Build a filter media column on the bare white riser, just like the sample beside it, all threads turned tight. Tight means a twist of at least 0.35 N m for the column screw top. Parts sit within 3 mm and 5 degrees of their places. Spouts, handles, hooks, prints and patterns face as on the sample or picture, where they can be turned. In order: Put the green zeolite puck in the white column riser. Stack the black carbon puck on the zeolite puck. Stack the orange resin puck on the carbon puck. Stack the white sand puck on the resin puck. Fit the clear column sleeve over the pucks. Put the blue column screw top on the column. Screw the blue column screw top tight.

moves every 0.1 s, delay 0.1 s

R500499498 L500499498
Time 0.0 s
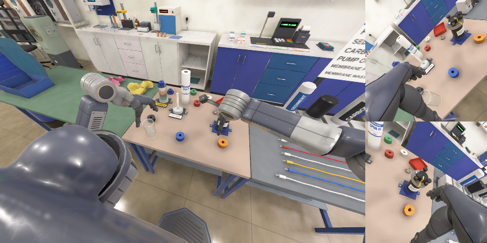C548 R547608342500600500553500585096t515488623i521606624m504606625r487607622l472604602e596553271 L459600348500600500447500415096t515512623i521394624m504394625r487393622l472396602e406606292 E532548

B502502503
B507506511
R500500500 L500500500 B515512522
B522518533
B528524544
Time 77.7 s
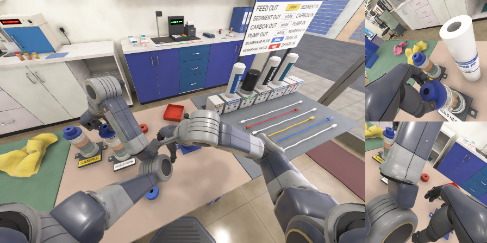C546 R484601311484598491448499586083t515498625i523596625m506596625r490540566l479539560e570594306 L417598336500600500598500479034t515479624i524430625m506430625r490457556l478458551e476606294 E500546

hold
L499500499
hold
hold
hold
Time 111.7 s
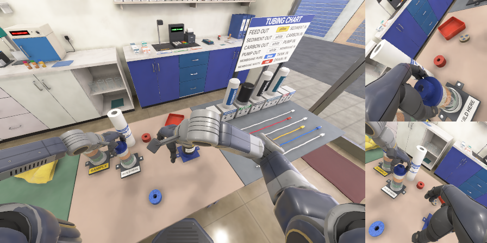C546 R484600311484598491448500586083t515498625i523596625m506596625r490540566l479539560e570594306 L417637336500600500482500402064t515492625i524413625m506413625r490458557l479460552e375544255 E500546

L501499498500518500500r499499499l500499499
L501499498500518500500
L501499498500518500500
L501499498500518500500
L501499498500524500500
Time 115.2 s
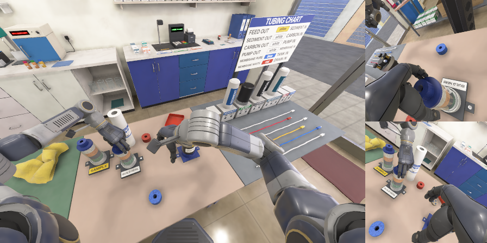C546 R484600311484598491448500586083t515498625i523596625m506596625r490540566l479539560e570594306 L417637337499600500405499530079t515500624i524406625m506406625r490460563l478461557e381569278 E500546

L502499498500449500500r500500502l500500502e484497455
L502499498501450500500r500500502e487490456
L502499498501455500500
L502498498501464499500e495483476
L502499499501479499500
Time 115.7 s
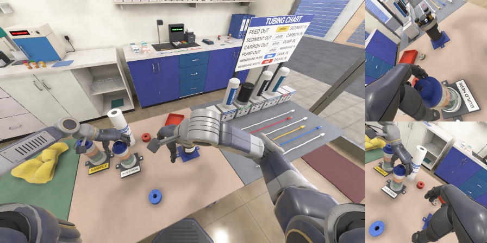C546 R484600312484598491448499586083t515498625i523596625m506596625r490540566l479539560e570594306 L417637337500600500422500438078t515500624i524406625m506407625r490459566l478461559e372564252 E500546

hold
hold
L501499499
Lt500496500i500504500m500504500
L501499498500502500500t500488500i500512500m500512500
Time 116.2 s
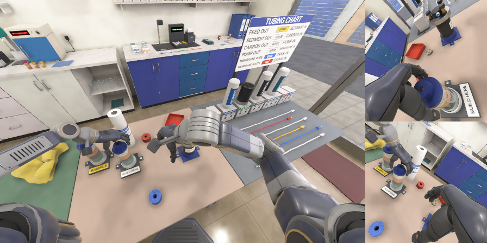C546 R484600312484598491448500586083t515498625i523596625m506596625r490540566l479539560e570594306 L417637337500600500426500433078t515500624i524407625m506407625r490459566l478461559e372563251 E500546

L501499498500506500500i500512500m500512500
L501499498500514501500t500489500i500499500m500499500
L500499498500523501500t501491500i499504500m500504499r500500499
L500499498499534500500t501480499i499511500m500511498r500500497l501499498e506513528
L501500499499543500500t502471496i499518499m500518497
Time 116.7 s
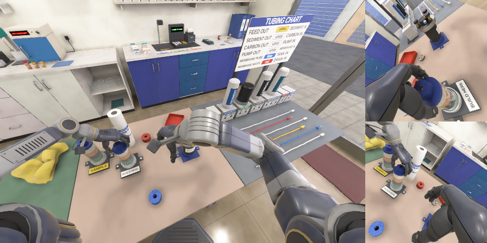C546 R484600311484598491448499586083t515498625i523596625m506596625r490540566l479539560e570594306 L417637336500600500410500456065t515491625i524411625m506411626r490459565l478461559e372567254 E500546

L501499500500546500500r500500497l501499497e513505544
L501499499500546500500t502470495i499518499m500518497r500500497
L501499499500546501500i498517499l500500498e519499544
L501499499500546501500r500500497l500500498e522494545
L501499499500546500500l500500498
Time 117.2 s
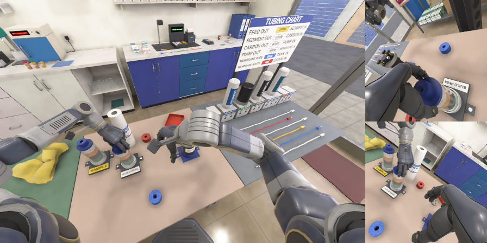C546 R484601311484598491448499586083t515498625i523596625m506596625r490540566l479539560e570594306 L417637337500600500409499541063t515491625i524413625m506413625r490459561l479460555e380570276 E500546

L501499498500546500500e524495537
L501499498500547501500r500499497l500499498
L502499498500546501500e522492527
L502499498499540500500
L501498498499532500500m500516497r500499499l500499499
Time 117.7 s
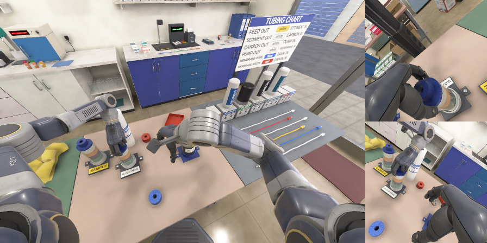C546 R484600311484598491448500586083t515498625i523596625m506596625r490540566l479539560e570594306 L417637336500600500480500598063t515492625i524414626m506414625r490458557l478459552e393565295 E500546

L501498498500518500500
L501499498500506500500
hold
hold
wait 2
Le501508500
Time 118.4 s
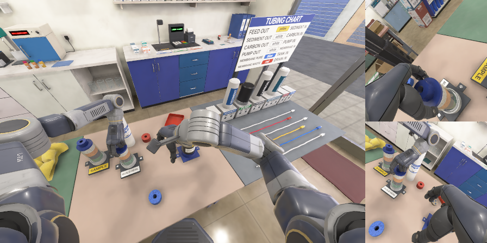C546 R484600311484598491448499586083t515498625i523596625m506596625r490540566l479539560e570594306 L417637337500600500497500600063t515492625i524414626m506414625r490458556l478458551e395565296 E500546

Lt502471496i499513499m500514498r500499499e500514498
L501498498500498500500t500487499i499506500m500506499
L501498498500496500500t500501500i500499500m500499500r500501500
L501499498500494500500t500502500i500498500m500498500r500501501
L501499499500493500500t500502500i500497500m500497500
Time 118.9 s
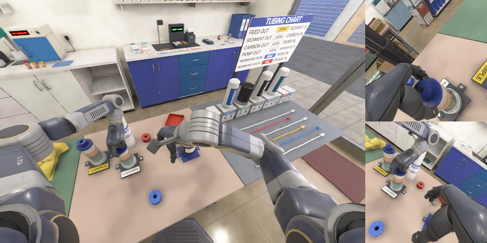C546 R484601311484598491448500586083t515498625i523596625m506596625r490540566l479539560e570594306 L417637336500600500493500600067t514495624i524413626m506413626r490458556l478458551e394569295 E500546

L501499499500483500500t501503500i500496500m500496500e498502498
L501499499500470501500t501505500i500495500m500495500r500501502l500501501
L500499499500459500500t500504500r500501504l501502505e486507482
L500499498501453500500t500502500l500501503
L500499498501451500500r500501506l501502503e478510468
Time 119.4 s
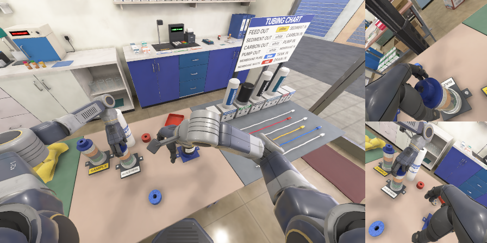C546 R484601311484598491448500586083t515498625i523596625m506596625r490540566l479539560e570594306 L417637337499600500443500582078t515500625i524407626m506407626r490459560l478460554e387572287 E500546

L501499498500450500500l501502503
L501499498500450500500r500500504
L501499498501450500500
L501499498501450500500l500500501e484508452
L501499498500450500500
